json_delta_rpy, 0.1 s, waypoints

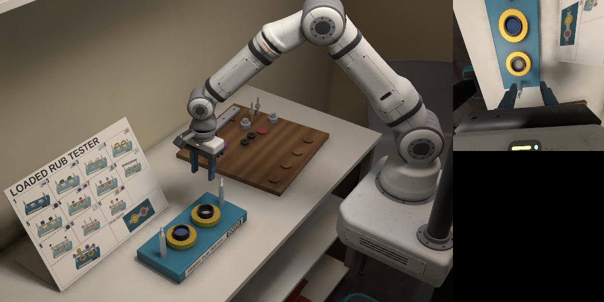R 540 271 177, 1 0 -100, 100 0 1, 48. Base. Camera -287 1307 1203, 47 -66 -58, -81 -59 1

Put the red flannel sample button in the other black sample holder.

{"arm": {"position": {"x": 27.5, "y": -123.7, "z": -18.8}, "rotation": {"roll": -0.3, "pitch": 0.0, "yaw": -0.4}}, "base": {"forward": 0.7, "left": 0.0, "turn_left": 0.0}}
